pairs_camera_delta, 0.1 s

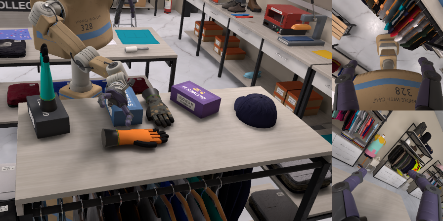R -163 11 1105, 9 50 -86, -71 -57 -41, 88, tips 0 -53 146, 0 52 147. L -198 -447 1656, -10 86 51, -44 42 -80, 126, tips 0 75 146, 0 -74 147. Camera 747, 10 -86 -50

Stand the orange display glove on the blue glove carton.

R: position x=+6 y=+8 z=-4 rotation rx=+4.4 ry=-12.9 rz=+7.0 grip=+1 thumb thumb_x=+0 thumb_y=+0 thumb_z=+0 index index_x=+0 index_y=+0 index_z=+0 | L: position x=+0 y=+0 z=+0 rotation rx=+0.1 ry=+0.0 rz=+0.0
